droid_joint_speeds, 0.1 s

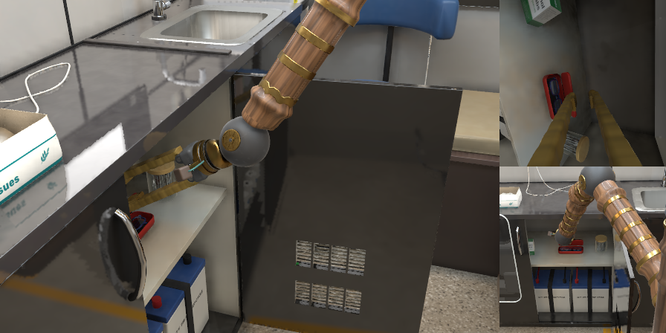R joints -28 63 83 50 -33 60, 1175 471 131, 87 0 -50, 50 0 87, 34. Camera 584 1310 730, 30 -82 -48, -94 -33 -2

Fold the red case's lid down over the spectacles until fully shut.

[0.05, 0.10, -0.28, 0.17, 0.14, -0.25, 0.76]
